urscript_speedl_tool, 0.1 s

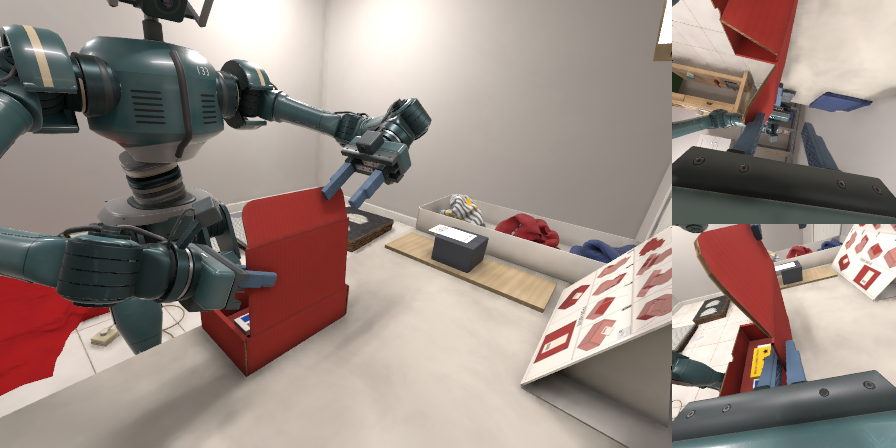R -91 256 413, 62 41 67, 74 -2 -68, 8. L 20 145 495, -57 57 -58, 71 0 -70, 52. Base. Camera 1223, 3 37 93, 100 -7 0

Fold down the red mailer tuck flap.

speedl(in_tool([0.000, 0.000, 0.000, 0.00, 0.00, 0.00]), a=5) # right
rq_move(245) # right
speedl(in_tool([0.079, -0.081, 0.057, 0.00, 0.00, 0.00]), a=5) # left
rq_move(133) # left
set_base([0.000, 0.000, 0.00])
